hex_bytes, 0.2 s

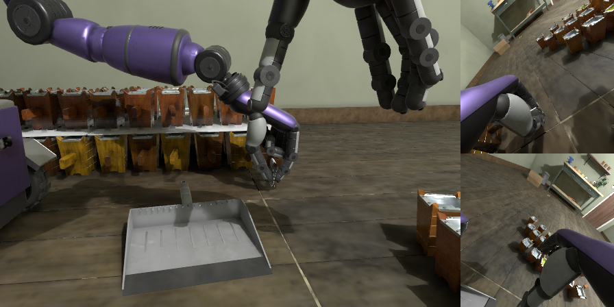R 140 38 466, 0 100 0, 99 0 11, 168, tips 26 -18 216, 37 182 218, 7 183 219, -22 184 213, -49 181 180. L 115 282 835, 2 100 1, -99 2 -12, 0, tips 28 -70 213, 29 -95 215, 12 -78 110, -18 -74 98, -39 -73 89. Camera 333, 0 25 97, 100 1 0

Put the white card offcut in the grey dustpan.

8008008008008008000008008008008008008008008008008008008008008008007FD7FA68A800800800FFF7FC7D87F47FD8297F2800800800800800800800800800
